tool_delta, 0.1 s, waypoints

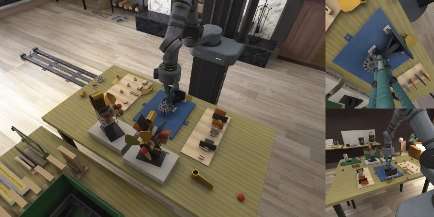R 37 679 698, 0 100 0, 52 0 86, 9. Base. Camera 745, 1 73 69, 100 -1 0

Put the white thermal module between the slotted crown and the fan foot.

R500500503500500501491
